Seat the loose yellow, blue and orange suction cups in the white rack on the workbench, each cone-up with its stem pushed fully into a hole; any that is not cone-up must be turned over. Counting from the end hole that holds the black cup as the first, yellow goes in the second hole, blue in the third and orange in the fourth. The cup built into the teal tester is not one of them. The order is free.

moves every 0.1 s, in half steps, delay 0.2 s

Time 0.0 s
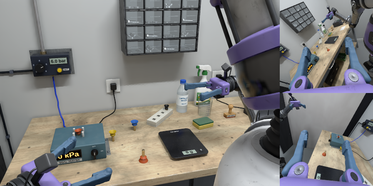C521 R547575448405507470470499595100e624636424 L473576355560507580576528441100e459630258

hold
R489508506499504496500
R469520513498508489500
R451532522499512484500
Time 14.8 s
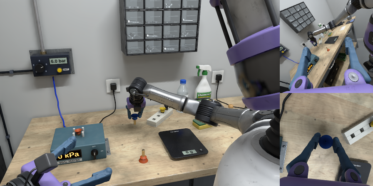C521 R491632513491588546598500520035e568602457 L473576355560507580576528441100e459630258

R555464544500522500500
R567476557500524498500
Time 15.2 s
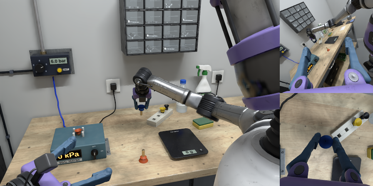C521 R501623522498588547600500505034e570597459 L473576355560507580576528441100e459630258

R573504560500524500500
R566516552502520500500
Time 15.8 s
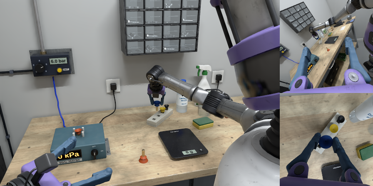C521 R522627538508588546599500483034e576594461 L473576355560507580576528441100e459630258

R504518501
hold
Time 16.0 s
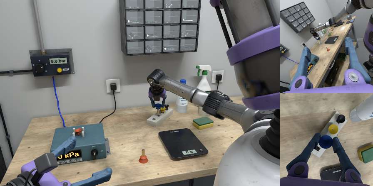C521 R523632539509588546598499482034e576596461 L473577355560507580576528441100e459630258

hold
hold
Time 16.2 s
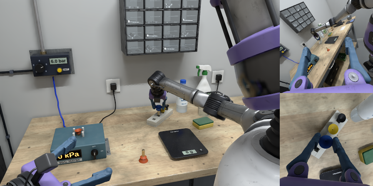C521 R524633540509588546598499482034e577597461 L473576355560507580576528441100e459630258

R500498500491500503500
R500496500481500503500
R498494500477500502500
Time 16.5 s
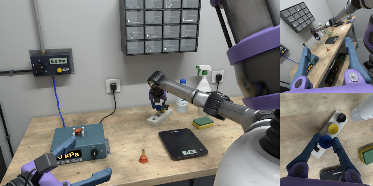C521 R523633539509588546598499482034e577597461 L473576355560507580576528441100e459630258

R498496500480500500500
R500498500488500500500
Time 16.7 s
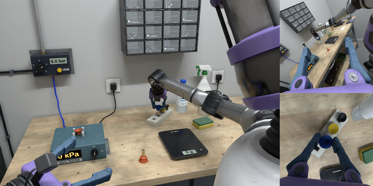C521 R523633540508592538598499482034e572593461 L473576355560507580576528441100e459630258

hold
hold
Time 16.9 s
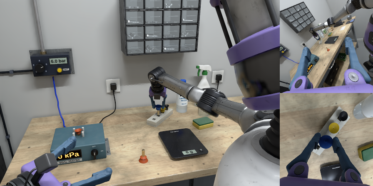C521 R523633540507594532598498483034e569592460 L473576355560507580576528441100e459630258

hold
hold
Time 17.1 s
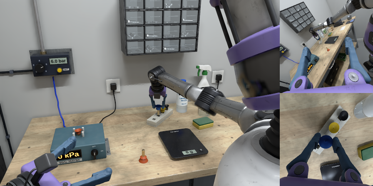C521 R523632540508595531598498483034e568591460 L473576355560507580576528441100e459630258

R500504498500500502500
R500508498
R500510500
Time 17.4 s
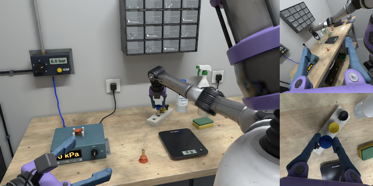C521 R523633539507595530598498483034e569591460 L473577355560507580576528441100e459630258

R500510500
R500510500
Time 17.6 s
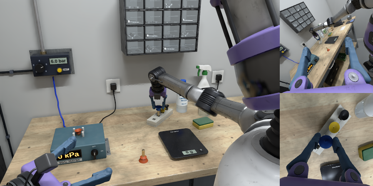C521 R523634539507595530598498483034e569592460 L473576355560507580576528441100e459630258

R500510500
R500510500
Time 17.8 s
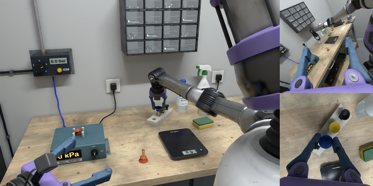C521 R523635539507595530598498483034e569592460 L473577355560507580576528441100e459630258

R500510500
R500510500
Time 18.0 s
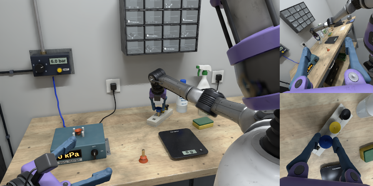C521 R523636539507595530598499483034e569593460 L473576355560507580576528441100e459630258

R498510500
R498510500
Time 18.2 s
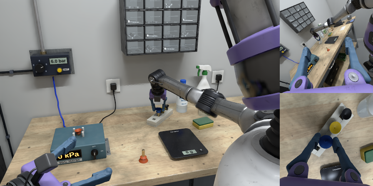C521 R523637539507595530598498483034e569593460 L473576355560507580576528441100e459630258

R500510500
R500510498
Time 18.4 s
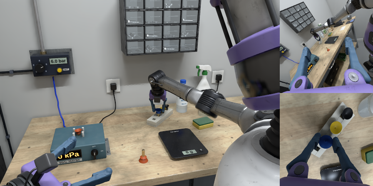C521 R523639539507595530598498483034e569593460 L473576355560507580576528441100e459630258

R500510498
R500510500
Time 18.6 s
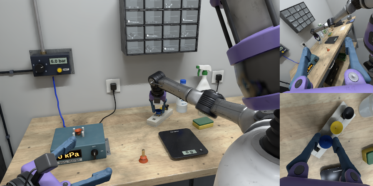C521 R523639539507595530598498483034e569594460 L473576355560507580576528441100e459630258

R500510500500500500519
R500506500
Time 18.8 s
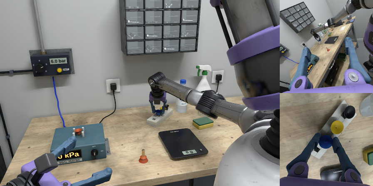C521 R523640539507595530598499483034e569594460 L473576355560507580576528441100e459630258

hold
R500498502
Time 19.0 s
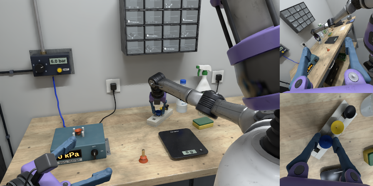C521 R523641539507595531598499483034e569594460 L473576355560507580576528441100e459630258

hold
hold
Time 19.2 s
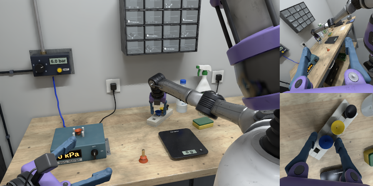C521 R523641539507595530598498483053e569595460 L473577355560507580576528441100e459630258

hold
hold
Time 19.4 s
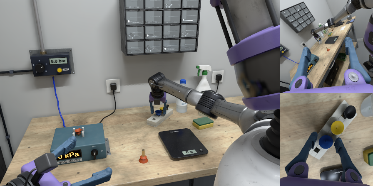C521 R523641539507595531598499483053e569594460 L473576355560507580576528441100e459630258

hold
R500480500 L506512521494496501500
R500458498 L512526545488490500500
